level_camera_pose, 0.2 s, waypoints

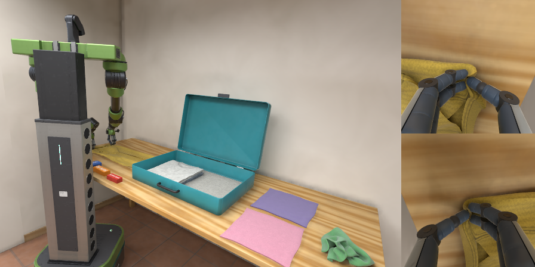R -787 619 2026, 6 100 -4, 82 -7 -57, 0, tips 0 -6 141, 12 9 144, -12 9 144. L -898 620 1852, 7 100 -4, -82 8 57, 0, tips 0 6 141, 12 -9 144, -12 -8 144. Base. Camera 636, 1 23 97, 100 -6 0
R303655757506600496582493443000t500500500i500500500m500500500 L275655713507600496418508557000t500500500i500500500m500500500 B500500500

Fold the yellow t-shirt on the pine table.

R304655756506600495582492443000t500521488i500480490m500481491 L276656713507600495418508557000t500480488i500518491m500519491
